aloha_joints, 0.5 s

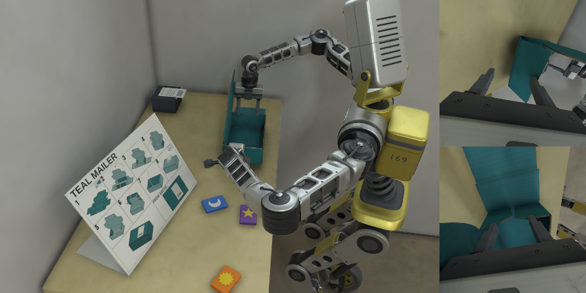R joints 108 31 -118 80 -66 73 -68, 515 -165 83, -3 8 -100, -95 -33 0, 66. L joints 95 71 -106 116 -57 42 -139, 410 160 95, 16 -73 -67, 20 -64 74, 76. Torso joints 382. Base. Camera 23 1106 960, 35 -71 -62, -90 -44 0
[1.657, 1.235, -1.854, 2.023, -0.991, 0.732, -2.418, 0.69, 1.886, 0.535, -2.067, 1.391, -1.145, 1.276, -1.185, 0.60, 0.382, 0.000, 0.000, 0.000]

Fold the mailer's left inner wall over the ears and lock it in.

[1.446, 1.108, -1.774, 1.958, -0.748, 0.490, -2.703, 0.69, 1.852, 0.519, -2.078, 1.360, -1.138, 1.283, -1.200, 0.60, 0.382, 0.000, 0.000, 0.000]
